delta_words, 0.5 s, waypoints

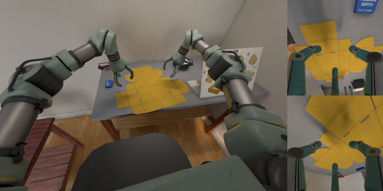R 202 401 622, -28 96 7, -83 -20 -51, 81, tips 0 -48 147, 42 24 146, -42 24 146. L -127 369 486, 13 98 15, -65 -3 76, 81, tips 0 49 147, 42 -24 147, -42 -24 147. Base. Camera 505, 0 73 68, 100 0 0

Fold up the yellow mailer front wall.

R right 0 open 1i500500500m500500500 L right 20 down 20 away 27 tipnear 3 ccw 35 tipright 9 open 1t500500500i500500500m500500500 B500500500
